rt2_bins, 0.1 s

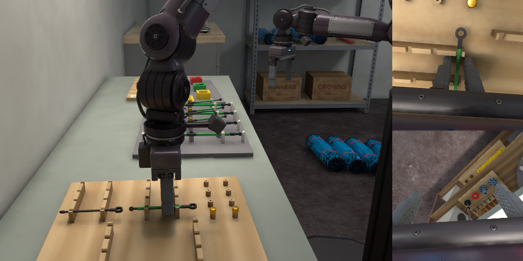R 352 -148 81, 0 0 -100, 0 100 0, 110. L 137 671 42, 0 0 -100, -68 73 0, 18. Base. Camera -298 1130 412, 59 -73 -35, -78 -63 0

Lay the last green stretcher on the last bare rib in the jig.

0 128 128 128 128 128 128 0 128 128 128 128 128 128 254 128 128 128
